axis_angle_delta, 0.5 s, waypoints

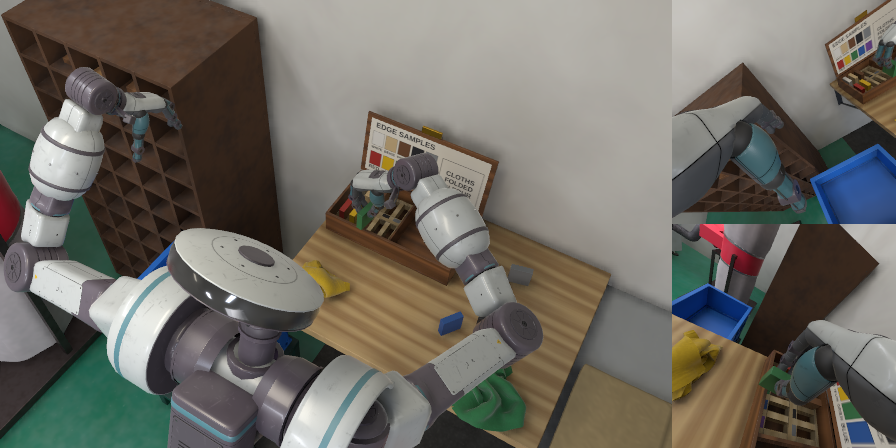R 725 133 167, 1 6 -100, 14 99 7, 13, tips 21 42 153, 30 74 155, 5 75 154. L 481 609 392, 0 0 -100, -100 0 0, 119, tips 21 14 152, 30 -130 154, 6 -130 154. Base. Camera -326 -427 1524, 54 34 -77, 52 -85 -1

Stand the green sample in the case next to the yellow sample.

right position: 6.0 2.6 -4.2; rotation: 0.01 -0.01 1.00 8.3; gripper: 0.0; thumb: 0.2 1.6 -0.4; index: -0.1 -1.1 -0.4; middle: 0.0 -0.5 -0.2
left position: 0.0 0.0 0.0; rotation: -0.95 -0.29 -0.11 0.1
base: 0.0 0.0 0.0
